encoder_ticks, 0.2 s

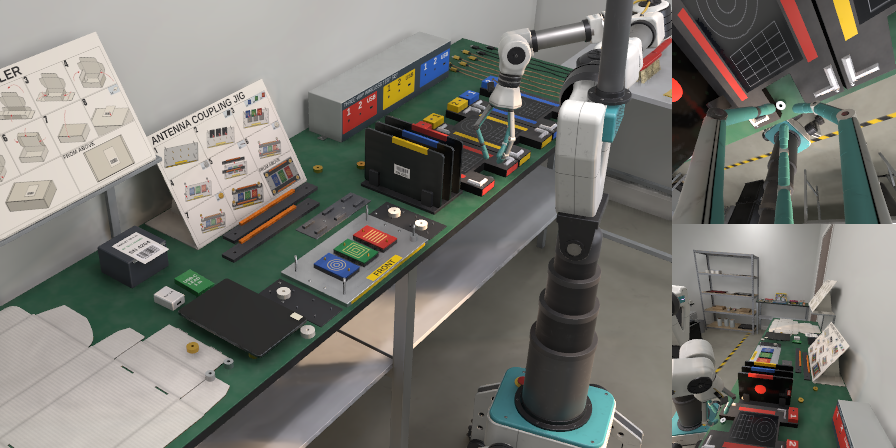R joints 84 103 -96 125 -88 72 5, 299 -375 64, 5 17 -98, -96 -25 -9, 30, tips 0 -22 199, 19 11 199, -19 11 199. Torso joints 339. Base. Camera -222 1916 1368, 33 -77 -55, -92 -39 0
3009,3224,959,3475,1042,2865,2109,30,0,-22,199,19,11,199,-19,11,199,339,0,0,2048

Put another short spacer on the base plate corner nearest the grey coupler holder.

3006,3223,956,3474,1039,2859,2110,31,0,-22,199,18,11,199,-18,10,199,339,0,0,2048
